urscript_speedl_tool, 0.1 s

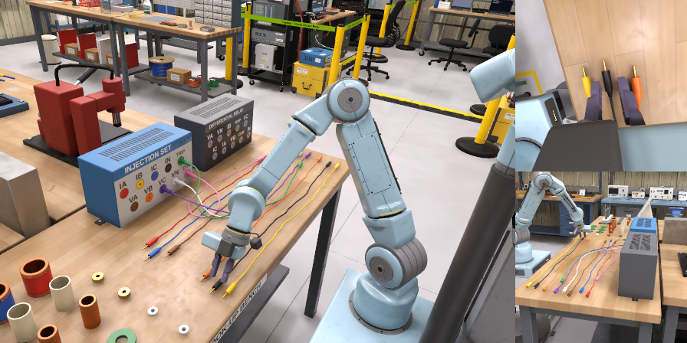R -40 683 679, -26 86 -43, -86 -1 51, 22. Camera 1596, 3 50 87, 100 -6 0

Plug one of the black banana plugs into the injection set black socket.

speedl(in_tool([-0.030, 0.003, 0.050, 0.00, 0.00, 0.00]), a=5)
rq_move(179)
